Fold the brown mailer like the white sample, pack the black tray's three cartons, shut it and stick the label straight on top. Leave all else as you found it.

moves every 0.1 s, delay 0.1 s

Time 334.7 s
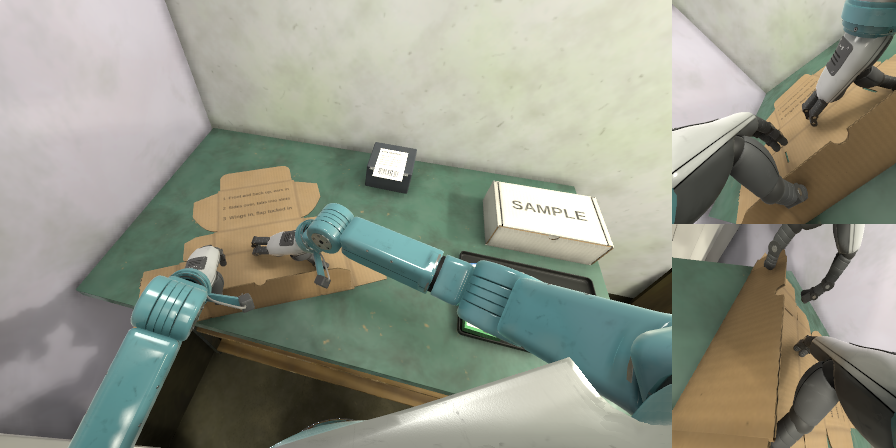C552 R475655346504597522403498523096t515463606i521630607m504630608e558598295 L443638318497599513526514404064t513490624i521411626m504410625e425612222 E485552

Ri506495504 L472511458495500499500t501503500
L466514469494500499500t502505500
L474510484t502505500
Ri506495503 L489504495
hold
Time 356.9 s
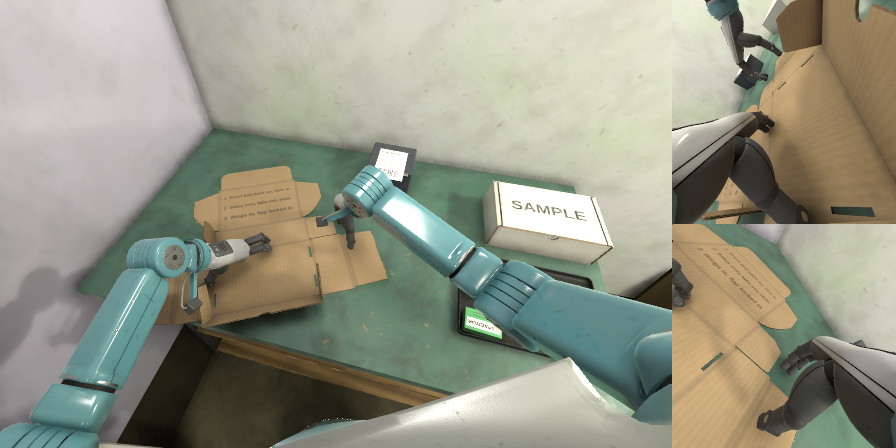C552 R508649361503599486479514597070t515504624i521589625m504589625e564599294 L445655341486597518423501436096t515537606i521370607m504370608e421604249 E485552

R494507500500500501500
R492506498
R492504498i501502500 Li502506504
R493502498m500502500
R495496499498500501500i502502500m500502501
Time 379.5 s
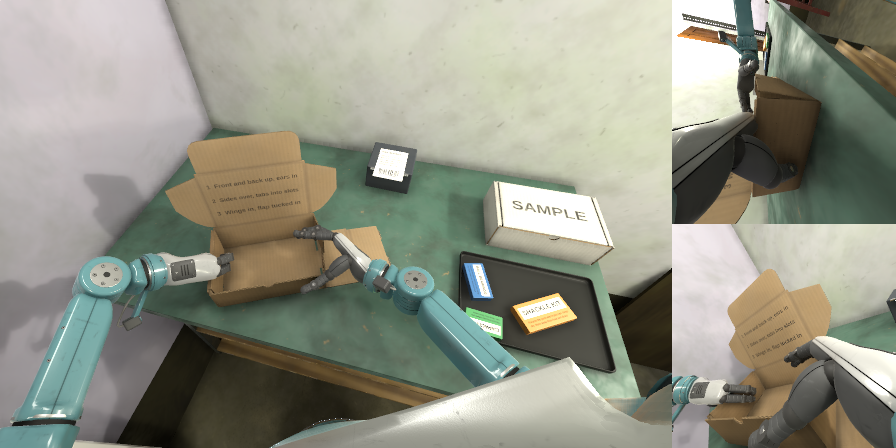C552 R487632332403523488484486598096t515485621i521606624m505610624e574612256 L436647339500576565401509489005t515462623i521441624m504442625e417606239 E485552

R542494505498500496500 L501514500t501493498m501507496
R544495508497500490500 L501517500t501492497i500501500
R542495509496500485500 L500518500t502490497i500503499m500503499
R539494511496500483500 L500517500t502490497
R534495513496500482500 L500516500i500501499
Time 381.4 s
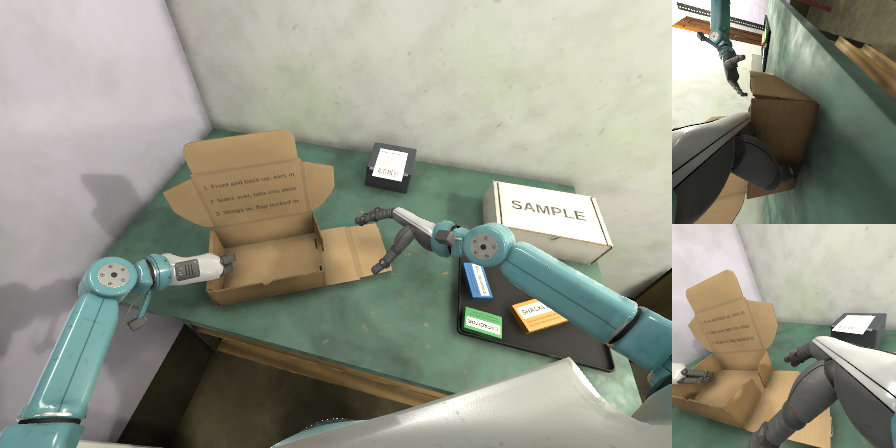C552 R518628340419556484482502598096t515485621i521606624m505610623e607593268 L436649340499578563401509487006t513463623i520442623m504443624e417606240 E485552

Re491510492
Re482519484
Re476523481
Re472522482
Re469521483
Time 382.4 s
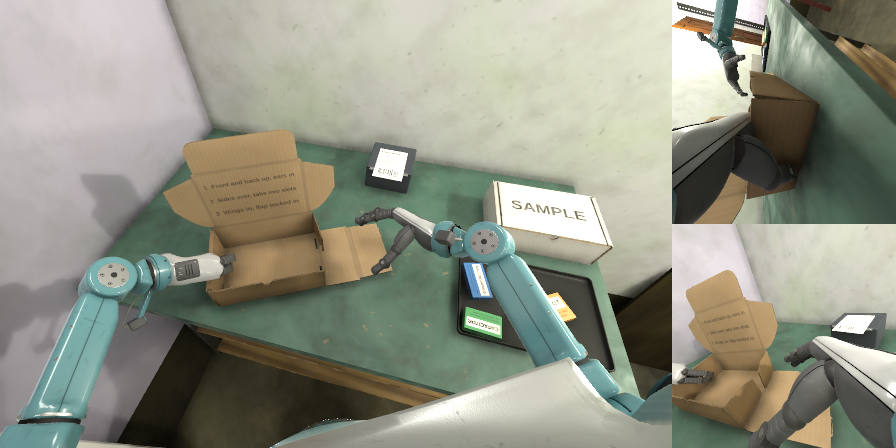C552 R518628340418556484482502598096t515485621i521607624m505610623e583610255 L436649340499578563401509487006t513463623i520442623m504443624e417606240 E485552

hold
hold
R506503503501500492500t500504502i500494502m500495502 L499509499t502495499m500501500
R512505505501499484500t500510503i500489502m500489502 L497504499502501501500t500499500i500501500m500501500
R514506505501498481500t500511503i500488501m500488501 L497499499t500501500i500499500m500499500
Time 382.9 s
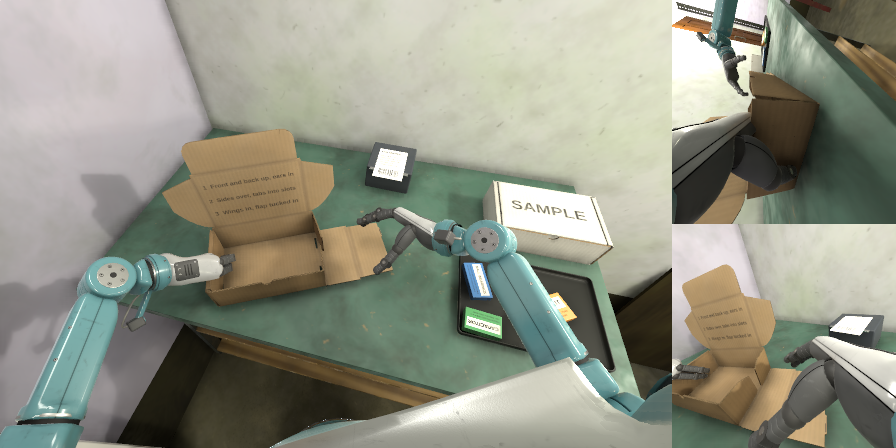C553 R521630340425565484482503598096t515488623i521600626m505605625e585609256 L436648339499578563401508487007t513463623i520442623m504442625e417606239 E485552

R514507503502498481500t500509501i500492499m500489500e506496509 L497495499503500501500t500502500i500498500m500499500
R513508502502499481500t500506500i500496498m500488500 L497494500t500502500i500498500m500498500
R512508502502499481500t500509500i500494499m500487500 L499495500502499500500t500502499i500497500m500497499
R511510503501498481500t500512500i500489500m500488500 L500497500501499501500t501509500i500490501m500490499
R509511502501498480500t500513500i500489500m499490500 L501498500500499501500t501515501i500484502m500485501
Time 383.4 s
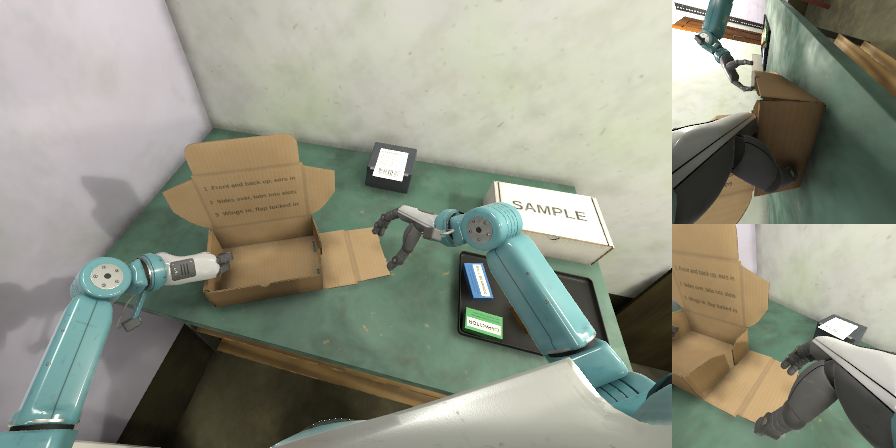C553 R529635341452586484480507598068t515503624i521587625m505586625e588607261 L435646339497576565401507486016t513468623i520437624m504438624e416606237 E485552

R508511502501498480500t500511500i500495500m499495500 L501499500500499501500t501519501i500479502m500483501
R507512501501498481500t500504500i500497500m500496500 L501500500500499501500t501520501i501479501m500481501
R507514501501498481500t500499500i500499500m501500500 L502499501500499502500t501520500i501480500m500481500
R506515501502498481500t500505500i500494500m500497500 L502499501499498502500t501516500i500486500m500484500
R505515502502498481500t500502500i500499500m500499500 L502499500497498502500i500493500
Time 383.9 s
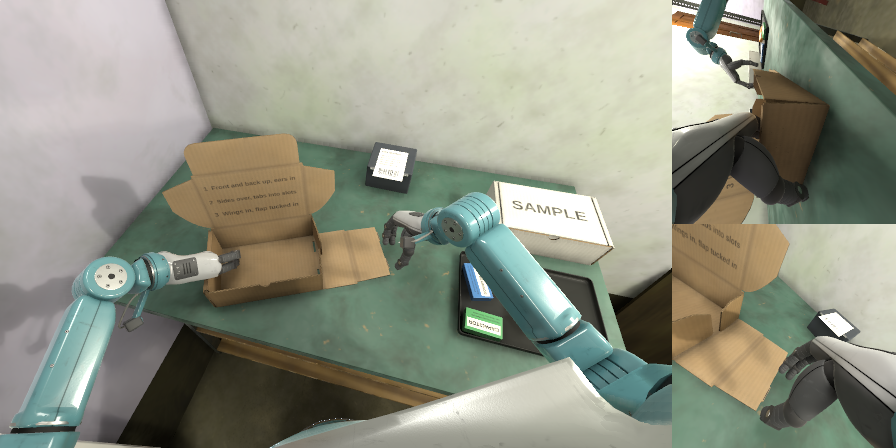C553 R534642342486598486480512597053t515512624i521579625m504580625e587606267 L436645339493577564401504484074t515496625i521406626m504409626e417607237 E485552

R504515501501498482500t500505500i500497500m500498500 L501498500495498502500i500500499
R503510500500499489500t500501500i500502500m500501500 L501497500493497503500i500502500
Rt500499500 L501498499492497503500
R500501500t500499500m500501500 L502498499492496503500
L501498499491496504500
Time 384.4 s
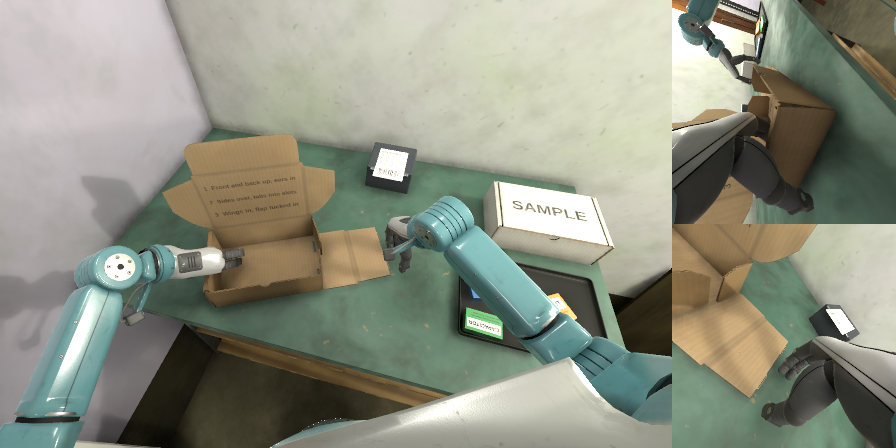C553 R536646343503599486481514597050t515514624i521579625m504580625e585606269 L436645338486583554402497479080t515501624i521406626m504406626e417606240 E485552

L501499499491497504500
L501498499491497503500
L501499499493497503500
L501501500495498502500
L501506500497499501500
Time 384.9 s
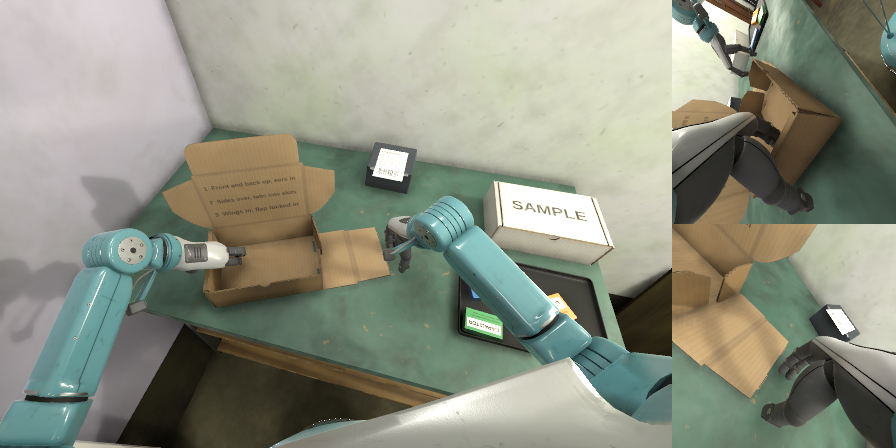C553 R536646343503599486481514597050t515514624i521579625m504580625e585606269 L436644338478589541404488475080t515501624i521406626m504405626e418604245 E485552

L500509500
L500512500
L500514500
L500510500
hold
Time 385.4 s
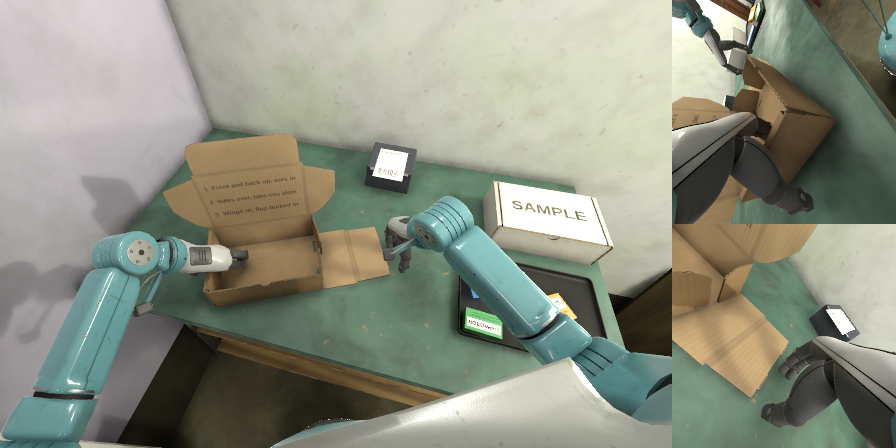C552 R536646343503599486481514597050t515514624i521579625m504580625e585606270 L436648338479589541404489474080t515501624i520407626m504405626e418605245 E485552

hold
Li502498500
Li503498500
R500500500
Li503498499
R501501500 Li503497499
hold
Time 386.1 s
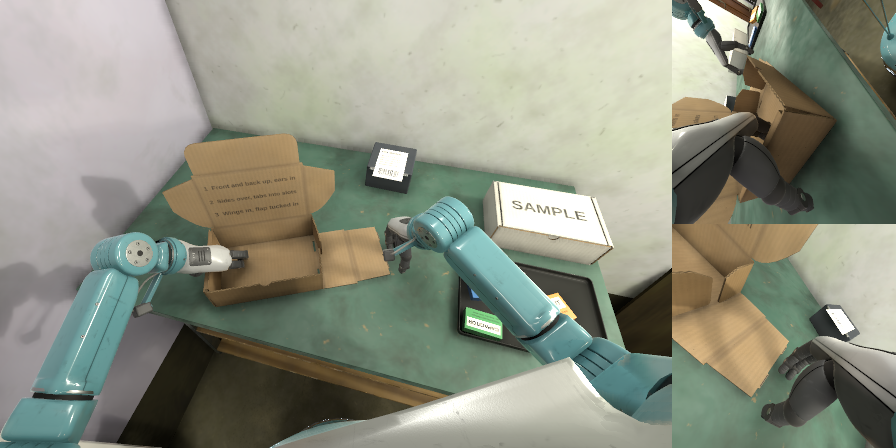C552 R536646342503599486481514597050t515514624i521579625m504580625e585606269 L436648338480589541404490474080t515501624i520406625m504405626e418605245 E485552

Li503498500
Li504498500
R500504499
R500511495500501500500
R499513493500502500500 Li503498501
R497510496
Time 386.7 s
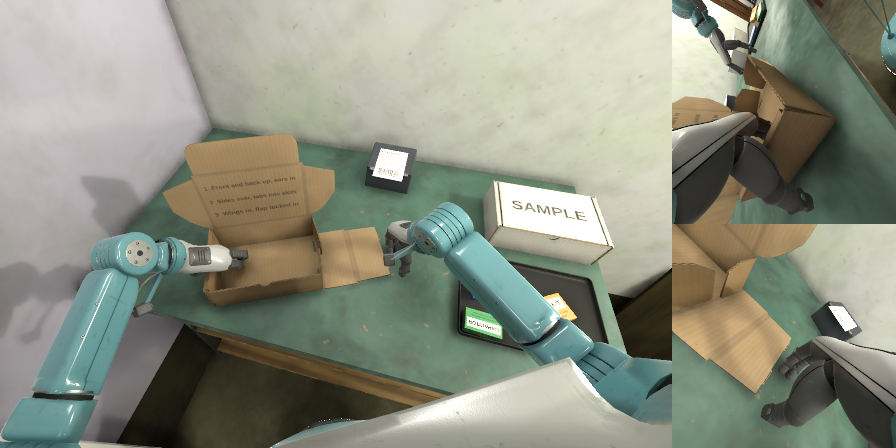C552 R536649341502599486482514597050t515514624i521579625m504580625e585607267 L436648338479589541404490474080t515501624i521406625m504405626e418605245 E485552

R494506499 Li503497501
R492505498
R492504497
R493501498i501502500
R495495498498500502500i502503500
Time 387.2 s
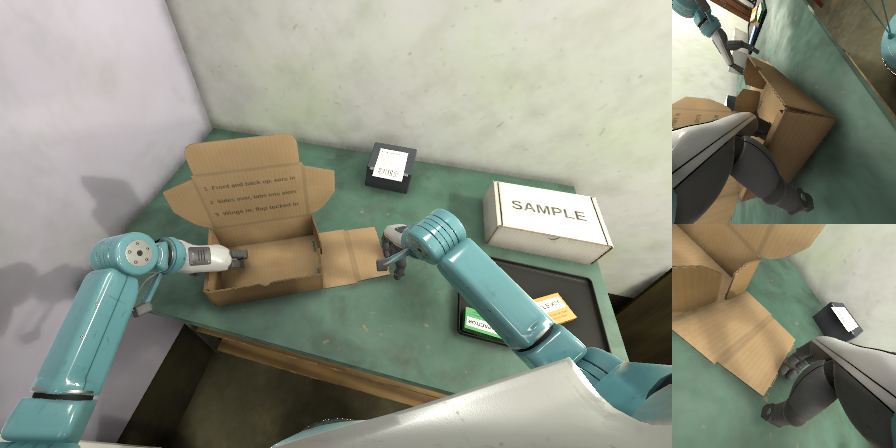C552 R533650340502599487483513598049t515514624i520578625m504579625e583608267 L436648338480589541404490474080t515501624i521406626m504405626e418605245 E485552

R496486499498500505500 Li504496499
R495480500497501510500i502502501
R492479500497501515500i503501501
R488481498497502518500
R484483497496502519500 Li503495499
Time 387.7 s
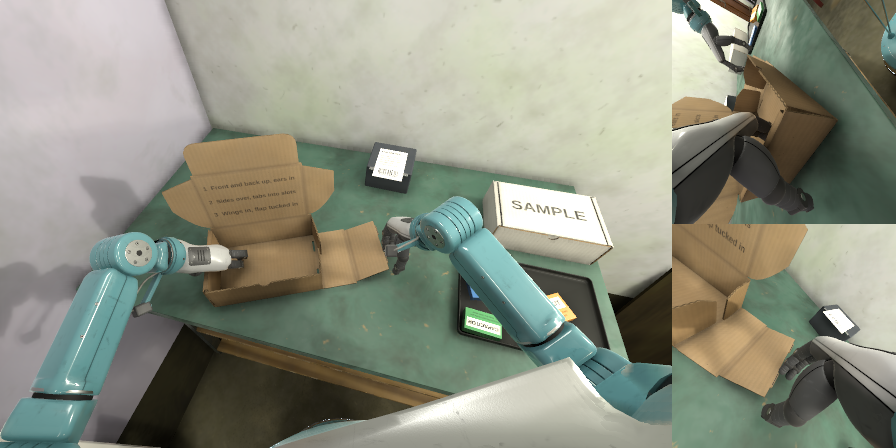C552 R531641340483597484484514598050t515514624i520578625m504580625e584607266 L436648338479589541404490474080t515501624i521407626m504405626e418604245 E485552

R481487496496501520500i504503500
R479491496496501520500
R481502496499498516500 Li503493499
R488518497505492510500
R489527497509488505500i502506501
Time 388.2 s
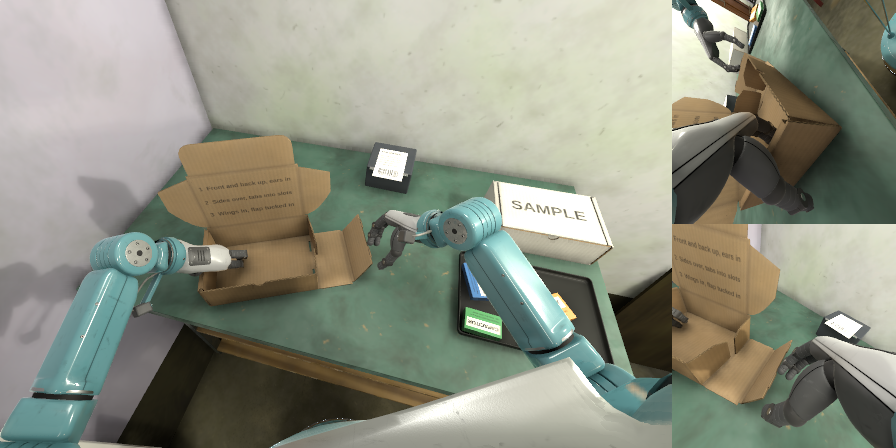C552 R523636340456589485479506598048t515514624i522574624m504580625e584608262 L436648338479589541404489474080t515501624i521407625m504405626e418605246 E485552

R484528495509485502500i501508502 Li504493499
R478524493509484500500i501512503
R479518493509484499500i501515504 Li504493499
R480514493508484498500i500519504 Li503494499
R483512496508484496500i500520504 Lt500498500
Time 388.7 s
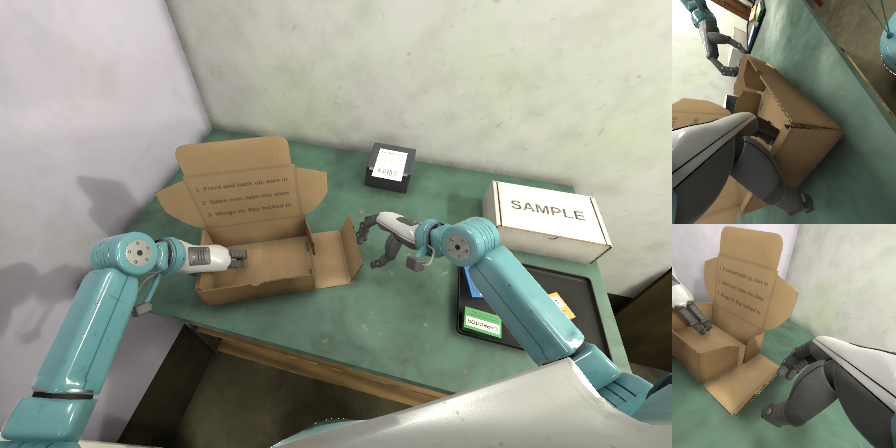C552 R517636341453588498458480588047t515514624i524574624m504580625e588607261 L436648339479589541404489474082t515502624i521405625m504405626e418604246 E485552

R485509500509485495500i498518503
R486492505512486498500
R488489503513487498500i499502500
R486492503514487497500i499499499 Li502496500
R485494503514487496500i500497499
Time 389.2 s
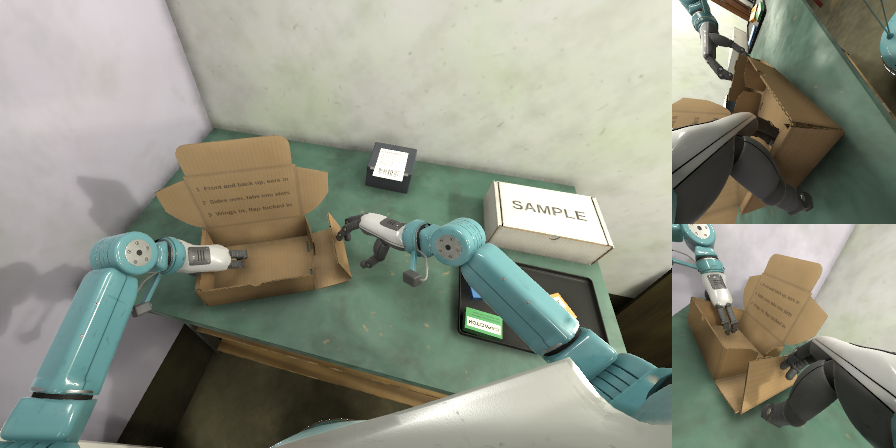C552 R510636341458591506436466569055t515514624i521588627m504580625e591605266 L436648338479589541404489474080t515500624i522405625m504405626e418604245 E485552

R486495502513488496500i500496499
R489496501513488496500i501496499
R492497502514488496500i501495500
R494498502514487497500i500495500 Lt500500501
R495498502513487497500 Li502496499
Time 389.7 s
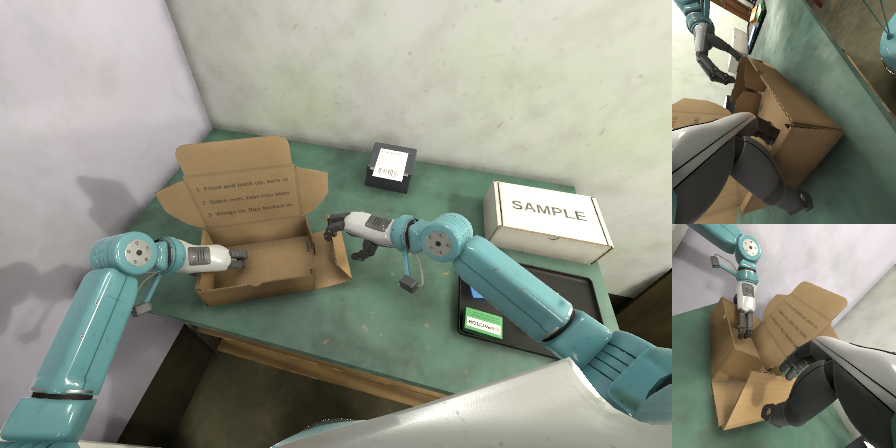C552 R505633342462590521421457543052t515514624i521581626m504579625e593602272 L436648338479589541404489474080t515501624i522405626m504405626e418604245 E485552

R497499503513488497500
R498500504514488498500 Li501498500
R499500505514487498500e505493511 Lt501494501i500503501m500502500
R500500506514487498500t500501500 Lt501493501i500504501
R500500505511490498500
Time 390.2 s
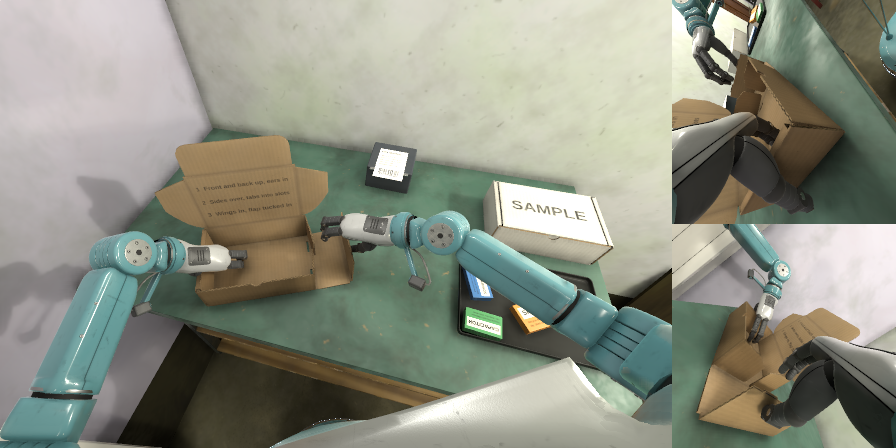C552 R504632344460585534412454512051t515513624i521580626m504579625e596598278 L436648338479589541404489475078t515500625i521405626m504407626e418604245 E485552

Rt500502500 Li500504500
Lt500496500
hold
hold
R502495500495505497500
R506490500491510493500 Lt501500500i501502501
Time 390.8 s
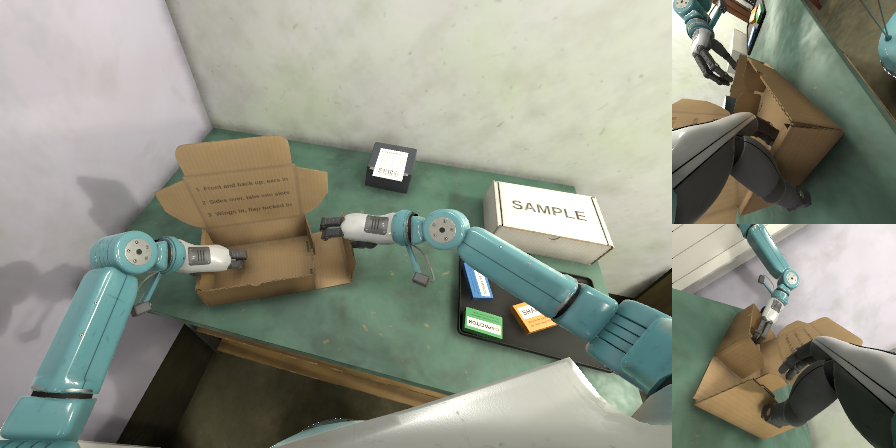C552 R505632344462585535411456510051t515514624i521580626m504579625e597597279 L436648338479589540404489475075t515497625i520406625m504407626e418604246 E485552

R507488501490513492500 Lt501501500i501501501m500499500
R505489502490514492500 Lt501502500
R503492502490515493500 Lt500502500i501500500
R501495503490515494500t501501500 Li501499500m500499500
R499499502490515496500t501500500 Lt500501500
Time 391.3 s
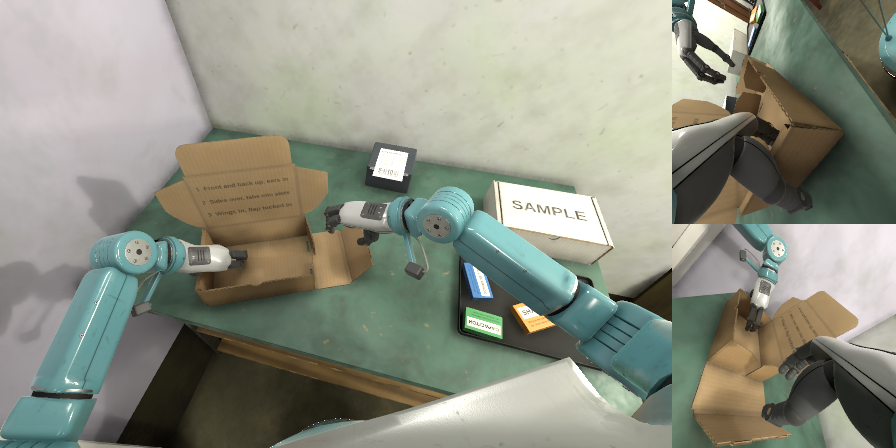C552 R508627344481595526412472539050t515515624i521580626m504579625e592599279 L436648338480589540404489475079t515500625i520407626m504406626e418604246 E485552

R497500503490516498500t500499500
R495501502490516499500
R493500502491516499500 Lt501498501i501500500
R492500502491516499500 Lt501497501i501501500m500501500
R492500503490516499500 Lt501496501
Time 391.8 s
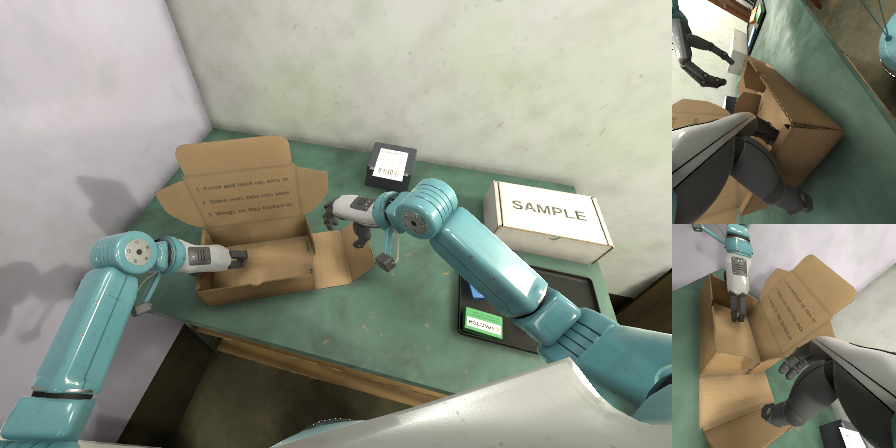C552 R506627345490599513427484566050t515514624i521580626m504579625e581604278 L436648338479589540404489475080t514501625i520406626m504406626e418604246 E485552

R492501504490516499500 Lt501494501i501503501
R492502503491516500500 Lm500501500
R492503503492516501500
R492504503494517503500 Li501503500
R492508503495518503500
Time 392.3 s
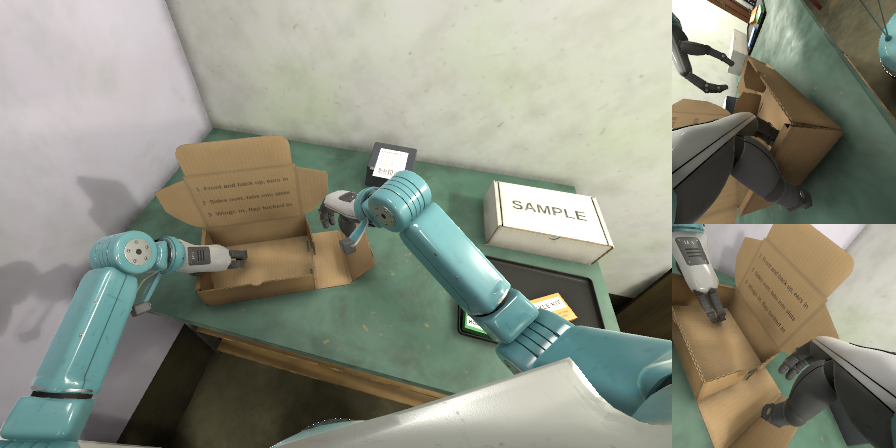C552 R501628345490599500451495587050t515514624i521580626m504579625e569607279 L436648338480589540404489475076t515498625i520407626m504407626e418604246 E485552

R492511503495517503500e484503494
R492513504495517503500e490500499
R491516503496516503500e494500502
R489523501498513502500e498500503
R486528499499510501500e500499504
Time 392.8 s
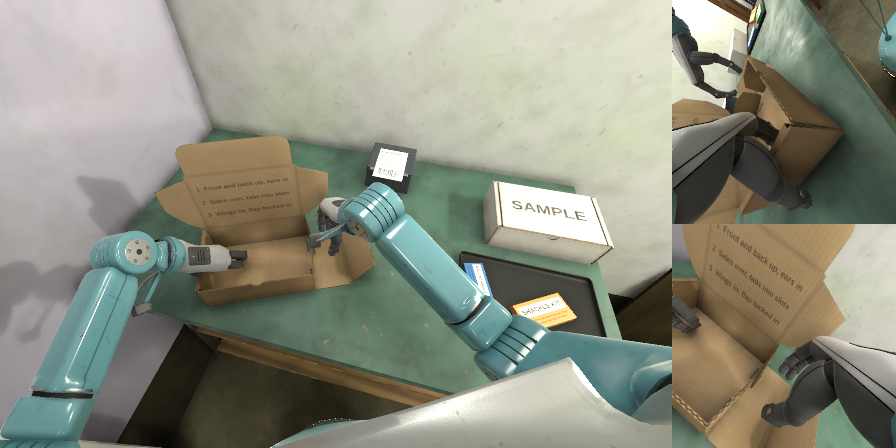C552 R496636346484599496478500598050t515514624i521580626m504579625e563608278 L436648338480589540404489475076t515498625i520406625m504407626e418604246 E485552

R483521498e498497507
R480509497500502500500e494495510 Lt500498500i501502501
R483502498e495495509
R490501499e498497507 Lt500499500
R498499500e502499504 Lm500499500
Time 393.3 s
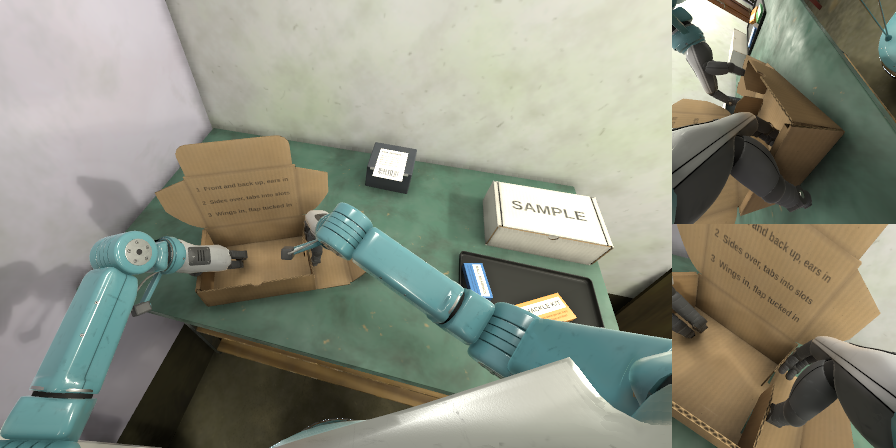C552 R488641345484599497483500599050t515514624i521580626m504579625e561606283 L436648338480589540404489475076t514498625i520407626m504407626e418604246 E485552

R506495501i501500500e507499502 Lt501500500i501501500
R518484500499500501500
R529475499498500502500
R536472498496500504500
R539475497495500506500 Lt501500500i501500500
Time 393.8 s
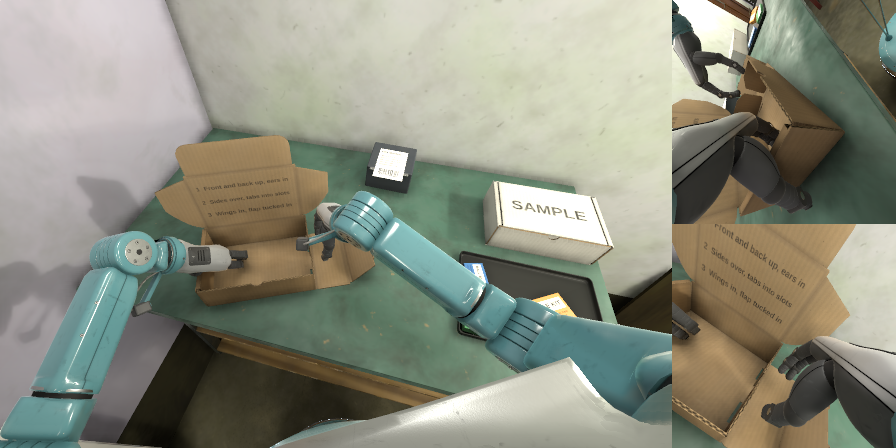C552 R499632344480598495484502599050t515514624i522579626m504579625e571605283 L436648338480589540404489475077t515499625i520407626m504406626e418604246 E485552

R546486497494500508500
R552498498493501510500 Lt500501500
R552505498492501511500 Li501499500m500499500
R548511498493501511500
R540526498494501512500
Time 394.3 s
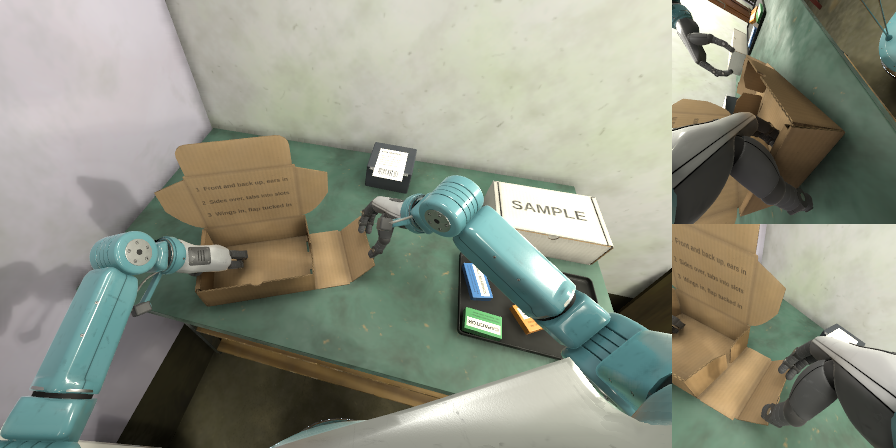C552 R524630342463591484483511598050t515514624i522580626m504579625e594601273 L436648338479589540404489475080t514501624i520407626m504406626e418604246 E485552

R532537498494502511500 Lt501498500i501500500
R519528499496502507500 Lt501496501i501501500m500501500
R507511500
Lt501498501
Lt501499500i501500500
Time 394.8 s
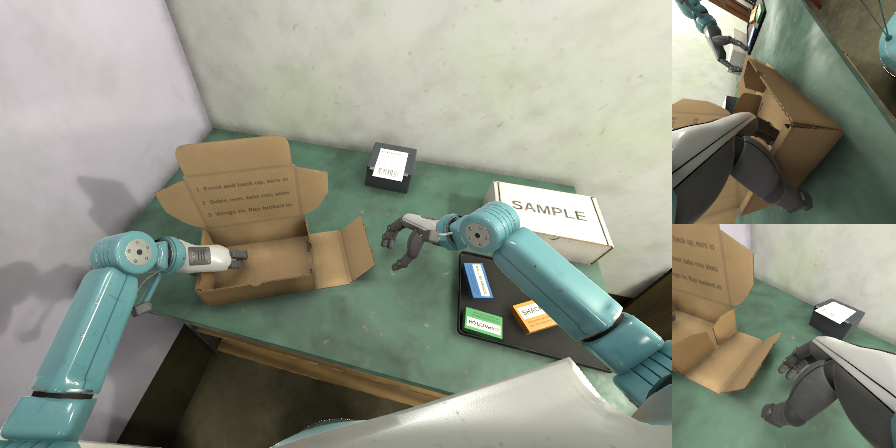C552 R532640341453586480484514598050t515514624i522580626m504579625e601599266 L436648338479589540404489475078t515500625i520406625m504407626e418604246 E485552

hold
Lt501497501i501502501
Lt500498501
R498501500 Lt500499500i501500500
Lt501497500i501502500
Lt501495500i501503500m500501500
hold
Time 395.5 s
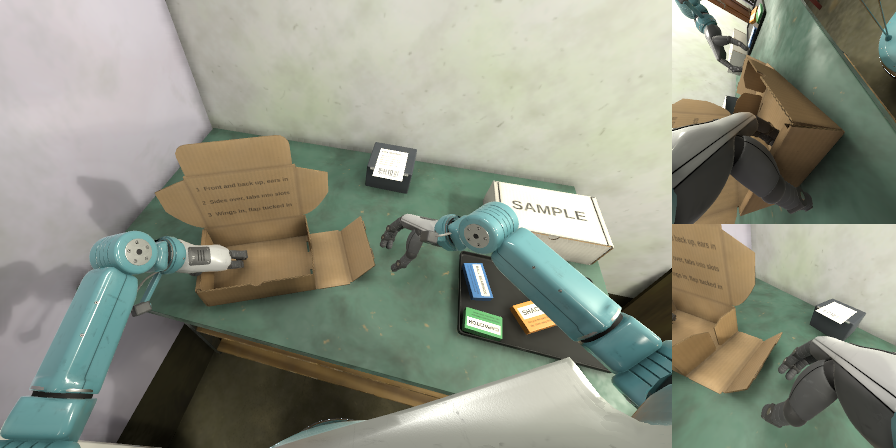C552 R532640340453586480484514598050t515514624i522580626m504579625e600599266 L436648338479589540404489475076t515498625i520407625m504407626e418604246 E485552

hold
R494513500500500503500 Lt500499501i501502501
R487524498499501506500 Lt500501501i501501501m500499500
R479521496499501506500 Lt500501500i501500500
R474512496500500504500 Lt501500500
R474503496502498501500 Lt501495500i501503500m500501500
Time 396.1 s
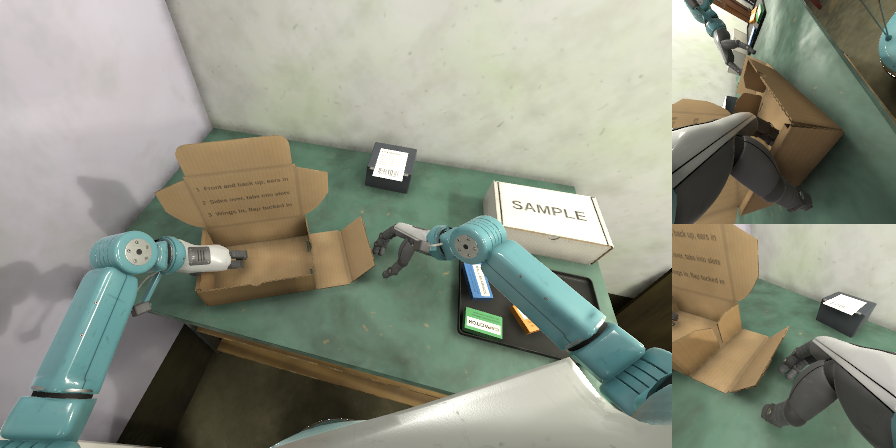C552 R525647339447582480484514598050t515514624i522580626m504579625e594603265 L436648338479589540404489475078t514499625i520406626m504407626e418604246 E485552

R477498497505495498500
R482494499509491496500
R487491500512489495500i499500500
R490490501514488497500 Lt500500501i501502501m500499500
R490490502514488499500 Lt500502500i501501500
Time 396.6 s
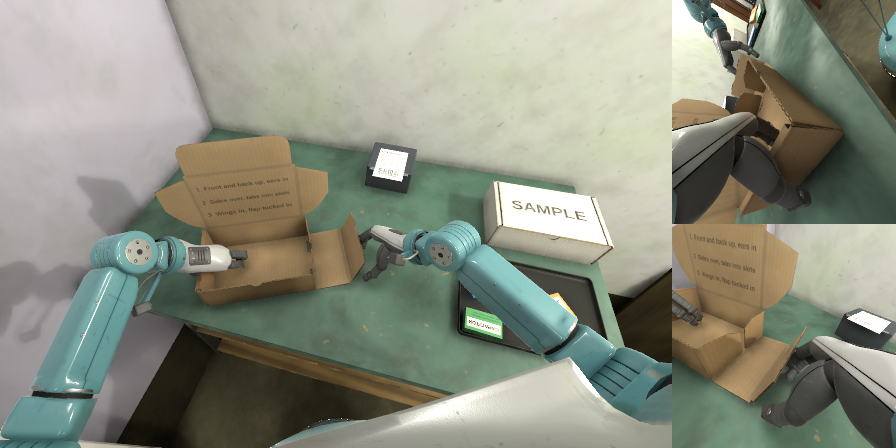C552 R516645338454587485471501596050t515514624i521579626m504579625e592604266 L436648338479589540404489475074t515496625i520407625m504408626e418604246 E485552

R490490502513488500500 Li501500500
R490490502513487500500i501502500 Lt501500500
R490490503513487500500
R488489503513487500500i502503500 Lt501500500m500499500
R487490503513488500500i502504500
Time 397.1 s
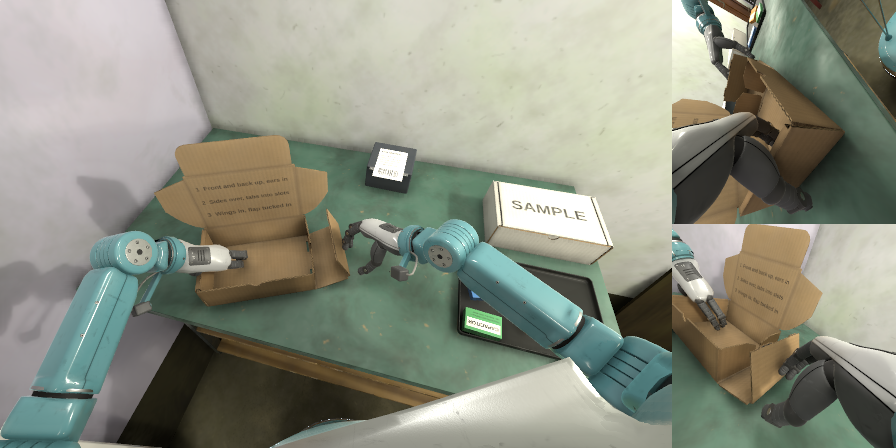C552 R511639340457590498450478584049t515514624i520576625m504579625e595601270 L436648338479589540404489475078t514500625i520406625m504407626e418604246 E485552

R487491503513488499500i502505500 Lt501500500i501499500
R486493503513487498500i501505500 Lt501500500
R485494503513487496500i501505500
R486496502513488495500
R488497501513489495500i501503501
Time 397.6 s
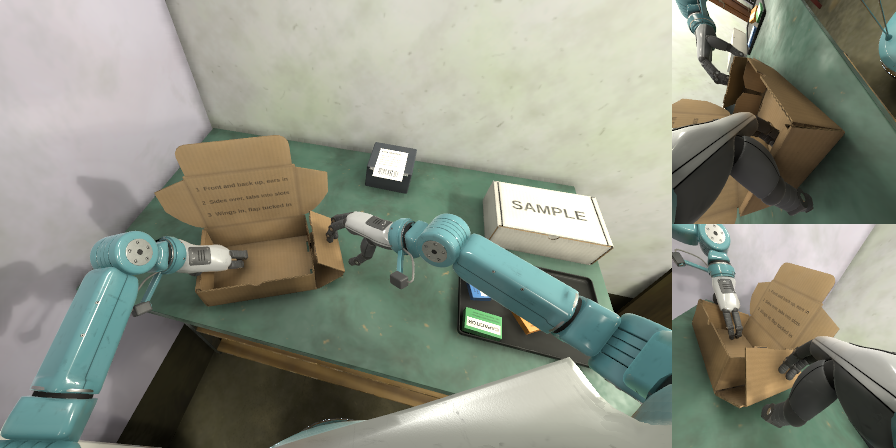C552 R504635341460591510432463563051t515514624i522580625m504579625e596598277 L436648338479589540404489475080t515501624i520407625m504406626e418604246 E485552

R491498501513489496500
R494498502513488497500i500501501
R495499503513487497500
R496499503513487497500i500499500
R497499503513488497500i500499500
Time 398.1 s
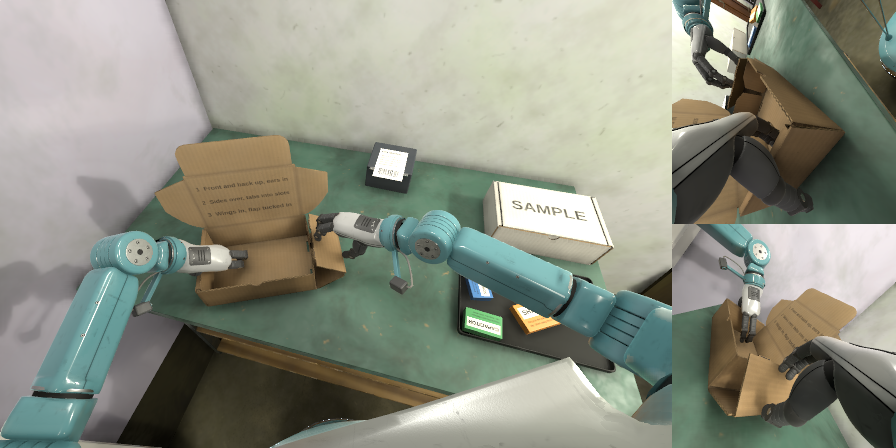C552 R500633342462589524418455537051t515514624i522582626m504579625e598593284 L436648338479589540404489475080t515501624i520407625m504406626e418604246 E485552

R498499504513488498500
R499500504513488498500i500499500
R500500505512489497500
R500501504507493498500
hold
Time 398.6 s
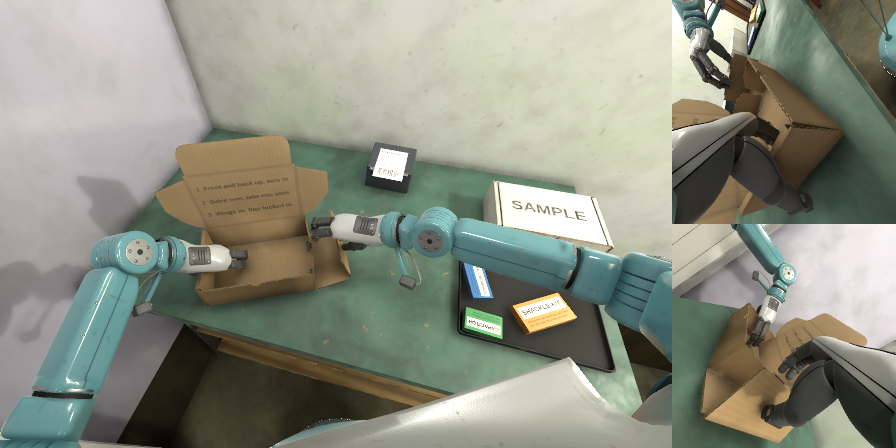C552 R500633345460584536411454508052t515513624i522580626m504579625e600584293 L436648338479589540404489475080t515501624i520407625m504406626e418604246 E485552

R500501501500499500500t501502500
hold
hold
R511493501496507500500
R524487502492513500500
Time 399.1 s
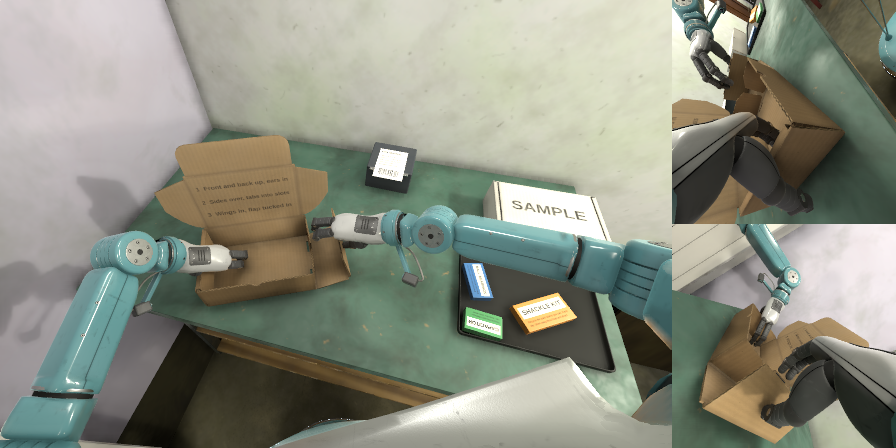C552 R500632345460584536411455508051t515514624i522580626m504579625e602584292 L436648338479589540404489475080t515501624i520407625m504406626e418604245 E485552

R529487503490516501500t500502500
R527492504489515502500t500501500
R525495504488515503500t500499500
R523497504488515504500t500499500
R520498504489514504500
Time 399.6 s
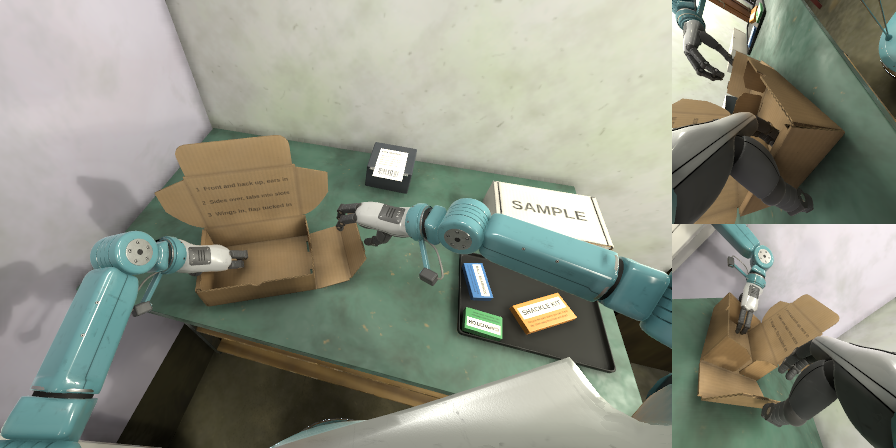C552 R515627346466590529419457540050t515515624i522580626m504579625e609586281 L436648338479589540404489475080t515501624i520407625m504406626e418604246 E485552

R517499504489514504500
R514501504489514505500
R511502503489514507500
R510504503489513508500
R509505503490513508500
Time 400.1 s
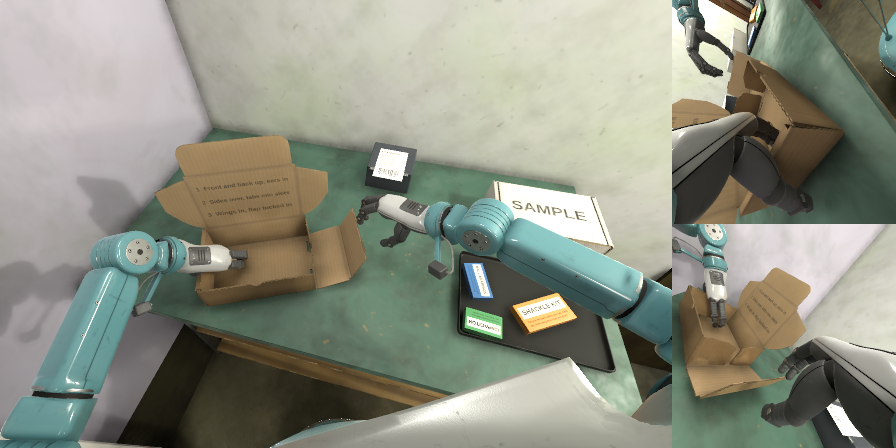C552 R523627347463591519438460567050t515514624i522580626m504579625e610589273 L436648338479589540404489475080t515501624i520407625m504406626e418604246 E485552

R508506503490514508500
R507507502490514508500
R505508502490513508500
R503509503491513509500
R501511503492514510500
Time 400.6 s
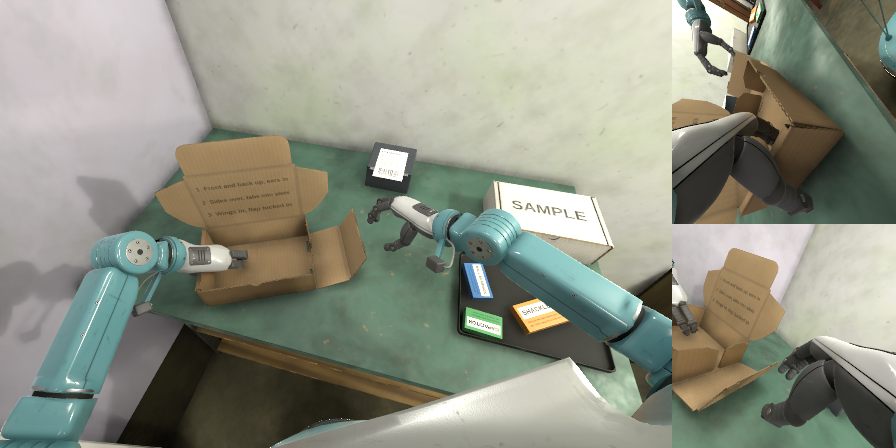C552 R526630347453587513462467587050t515514624i522580626m504579625e605596265 L436648338479589540404489475080t515501624i520407625m504406626e418604246 E485552

R501512503494514510500
R500514502495514511500
R500516502495514511500
R498517502495514511500
R497519503495515511500
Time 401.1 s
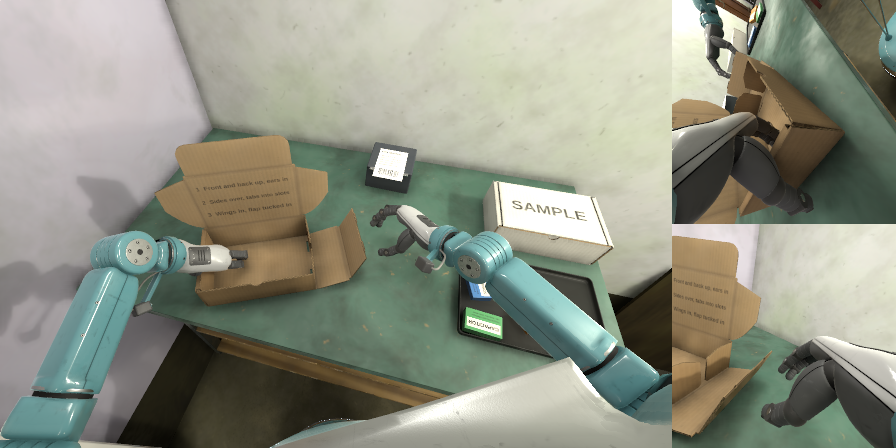C552 R526637349440578518492472596050t515514624i522580626m504579625e594605255 L436648338479589540404489475080t515501624i520407625m504406626e418604246 E485552

R496521502495515511500
R495520502495513510500
R496513502497508506500
hold
hold
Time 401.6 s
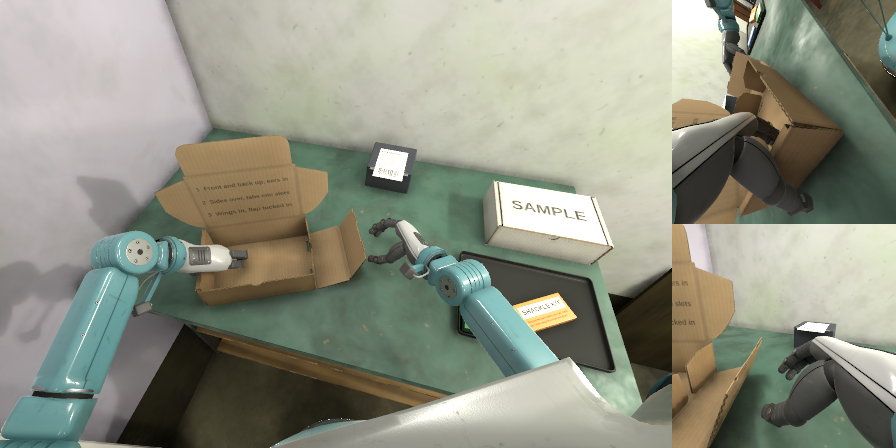C552 R524645350433569525516480597050t515514624i522580626m504579625e581610248 L436648338479589540404489475080t515501624i520406625m504406626e418604246 E485552

hold
hold
hold
R490508498
R480515496
R474513496
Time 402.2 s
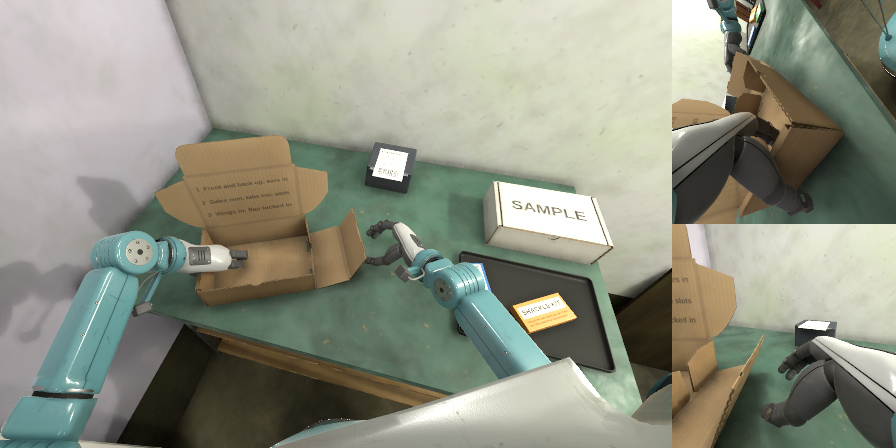C552 R520648349433570525516480597050t515514624i522580626m504579625e577611247 L436648338479589540404489475080t515501624i520407625m504406626e418604246 E485552

R474506497
R476498497
R479493497500500499500
R483487499504498496500
R486483500507496492500
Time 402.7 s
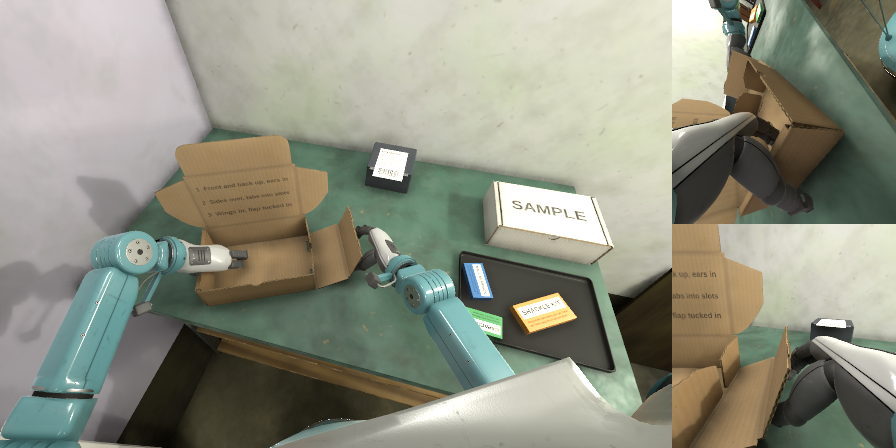C552 R508646347434571526514478596050t514515624i522580626m504579625e566613245 L436648338479589540404489475080t515501624i520407625m504406626e418604246 E485552

R486483500509495489500
R486484500510495488500
R486487500511494488500
R487489500511494489500
R492493500507496493500
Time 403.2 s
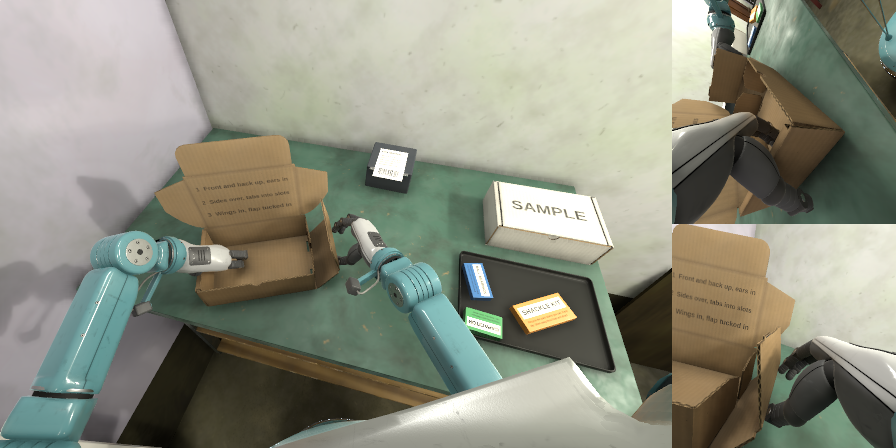C552 R502639347447578534499459591050t515514624i521579626m504579625e562614245 L436648338479589540404489475080t515501624i520407625m504406626e418604246 E485552

R496498500503498497500i500500499
hold
R500501501
Ri500499500
R499499501500499499500
